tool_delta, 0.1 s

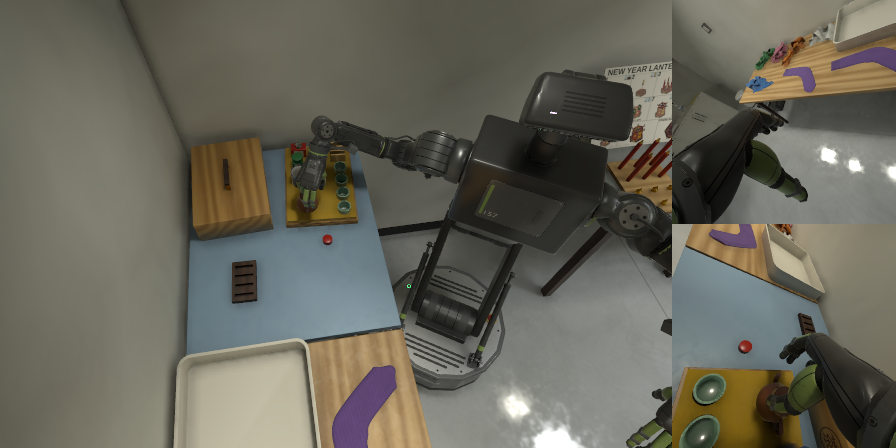R -64 1108 828, 0 100 1, -40 1 -92, 60, tips 15 9 124, 23 84 125, 6 84 125, -10 40 66, -22 39 60. L 592 892 136, 1 100 0, 65 -1 76, 96, tips 15 12 123, 21 -106 124, 4 -106 125, -13 -107 122, -28 -104 102. Base. Camera 1236, 0 84 54, 100 0 0

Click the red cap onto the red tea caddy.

R533536515500500475499t500500500i500501500m500500500r500500499l501500500 L500499500 B500500500
